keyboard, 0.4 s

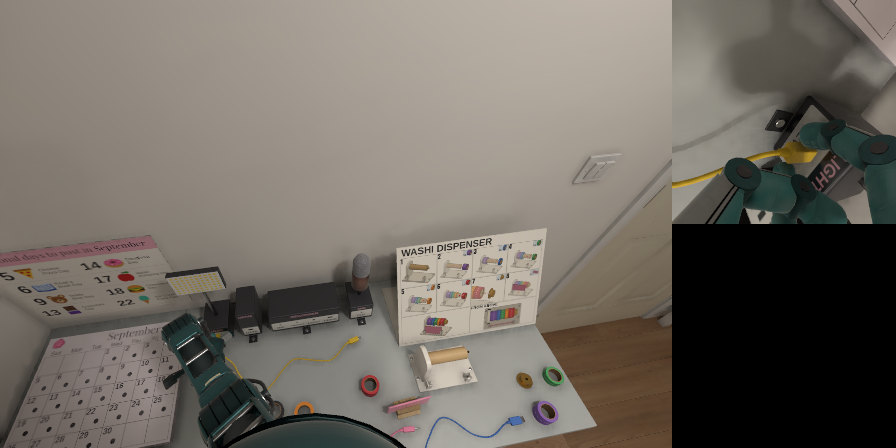R -323 872 354, -8 83 55, -14 -56 82, 33, tips 0 30 106, 19 11 152, -19 11 152. Base. Camera 913, 0 74 68, 100 0 0

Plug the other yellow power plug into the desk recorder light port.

> d21 r26 s14 e3 x2 thumb 0 -50 30 index 2 0 -15 middle -3 2 -15
